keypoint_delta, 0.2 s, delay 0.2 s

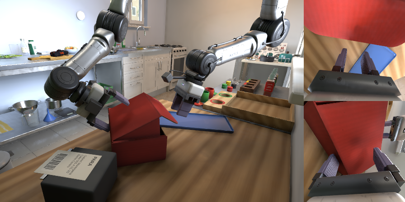R -109 238 503, 77 60 21, 58 -80 16, 94. L 102 243 561, -33 94 -9, -27 -1 96, 40. Camera 346, 1 36 93, 100 -3 0

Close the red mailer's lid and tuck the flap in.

R500500500500500500500500500 L472505492523507506522506506
